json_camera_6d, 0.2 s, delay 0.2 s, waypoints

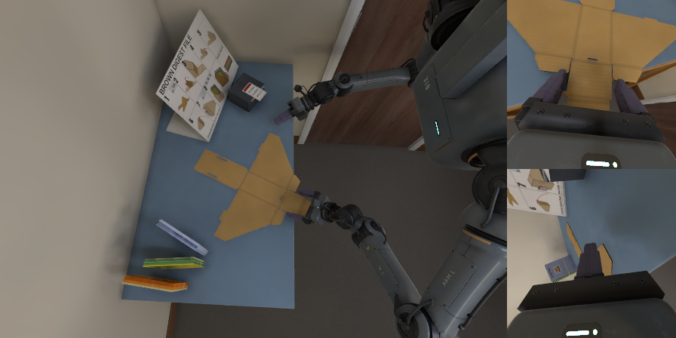R 100 -197 1115, -82 46 34, 44 13 89, 0. L 162 130 1018, -69 -11 71, 48 -81 34, 90. Base. Camera 1828, 2 -38 -93
{"right": {"position": [0.100, -0.197, 1.115], "rotation": [-0.370, -0.876, 0.309, 0.438, 0.128, 0.890], "gripper": 0.000}, "left": {"position": [0.162, 0.130, 1.018], "rotation": [-0.538, -0.577, -0.614, 0.479, -0.809, 0.341], "gripper": 0.090}, "base": [0.000, 0.000, 0.000]}

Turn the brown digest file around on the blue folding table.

{"right": {"position": [0.100, -0.197, 1.115], "rotation": [-0.370, -0.876, 0.309, 0.438, 0.129, 0.890], "gripper": 0.000}, "left": {"position": [0.167, 0.133, 1.018], "rotation": [-0.556, -0.568, -0.607, 0.466, -0.817, 0.338], "gripper": 0.090}, "base": [0.000, 0.000, 0.000]}
